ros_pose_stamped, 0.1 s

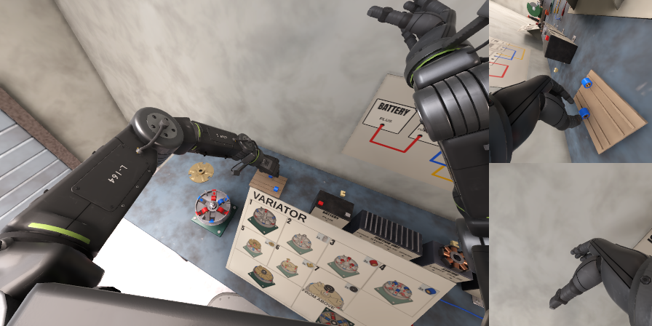R 540 -183 587, 77 61 17, 61 -79 4, 81, tips 13 -10 103, 18 89 104, 3 90 105, -11 90 102, -24 88 86. L 575 -39 57, 40 -15 -90, 33 94 0, 14, tips 12 -20 104, 13 -58 105, 5 -36 62, -8 -34 55, -18 -33 50. Base. Camera 130 8 674, 62 8 -78, 12 -99 0
right_pose: {position: {x: 0.5405, y: -0.1833, z: 0.5875}, orientation: {x: -0.604, y: -0.223, z: -0.728, w: 0.237}}
right_gripper: {position: 0.0806}
right_thumb: {thumb_x: 0.0125, thumb_y: -0.0103, thumb_z: 0.1033}
right_index: {index_x: 0.0178, index_y: 0.0890, index_z: 0.1043}
right_middle: {middle_x: 0.0033, middle_y: 0.0896, middle_z: 0.1053}
right_ring: {ring_x: -0.0106, ring_y: 0.0899, ring_z: 0.1022}
right_little: {little_x: -0.0237, little_y: 0.0879, little_z: 0.0858}
left_pose: {position: {x: 0.5749, y: -0.0387, z: 0.0565}, orientation: {x: 0.165, y: 0.962, z: -0.038, w: 0.216}}
left_gripper: {position: 0.0143}
left_thumb: {thumb_x: 0.0124, thumb_y: -0.0202, thumb_z: 0.1043}
left_index: {index_x: 0.0128, index_y: -0.0580, index_z: 0.1054}
left_middle: {middle_x: 0.0052, middle_y: -0.0362, middle_z: 0.0621}
left_ring: {ring_x: -0.0080, ring_y: -0.0342, ring_z: 0.0555}
left_little: {little_x: -0.0182, little_y: -0.0327, little_z: 0.0501}
base: {forward: 0.0000, left: 0.0000, turn_left: 0.000}

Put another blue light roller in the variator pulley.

right_pose: {position: {x: 0.5407, y: -0.1832, z: 0.5874}, orientation: {x: -0.603, y: -0.223, z: -0.728, w: 0.237}}
left_pose: {position: {x: 0.5847, y: -0.0407, z: 0.0347}, orientation: {x: 0.169, y: 0.958, z: -0.039, w: 0.227}}
left_gripper: {position: 0.0138}
left_thumb: {thumb_x: 0.0124, thumb_y: -0.0204, thumb_z: 0.1042}
left_index: {index_x: 0.0123, index_y: -0.0582, index_z: 0.1051}
left_middle: {middle_x: 0.0051, middle_y: -0.0364, middle_z: 0.0623}
left_little: {little_x: -0.0181, little_y: -0.0327, little_z: 0.0502}
